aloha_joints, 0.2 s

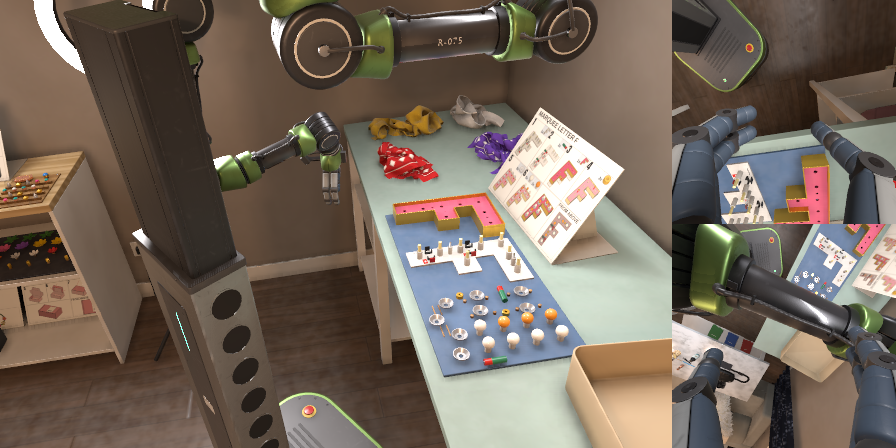R joints 29 79 128 20 115 -14, 234 -344 1599, 0 0 -100, 100 0 0, 126, tips 0 -75 146, 12 74 147, -12 74 147. L joints -13 -15 115 -30 -76 -126, 408 198 957, -2 -2 -100, 77 64 -3, 57, tips 0 37 145, 12 -36 146, -12 -36 146. Torso joints 791. Base. Camera -391 -848 1736, 50 66 -56, 75 -65 -9
[-0.225, -0.262, 2.004, -0.531, -1.328, -2.206, 0.45, 0.000, 0.037, 0.145, 0.012, -0.036, 0.146, -0.012, -0.036, 0.146, 0.502, 1.384, 2.231, 0.349, 2.008, -0.244, 1.00, 0.000, -0.075, 0.146, 0.012, 0.074, 0.147, -0.012, 0.074, 0.147, 0.791, 0.000, 0.000, 0.000]

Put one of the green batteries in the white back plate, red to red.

[-0.227, -0.260, 2.005, -0.532, -1.333, -2.206, 0.45, 0.000, 0.037, 0.145, 0.012, -0.037, 0.146, -0.012, -0.037, 0.146, 0.506, 1.385, 2.230, 0.351, 2.009, -0.247, 1.00, 0.000, -0.075, 0.146, 0.012, 0.074, 0.147, -0.012, 0.074, 0.147, 0.791, 0.000, -0.001, -0.024]
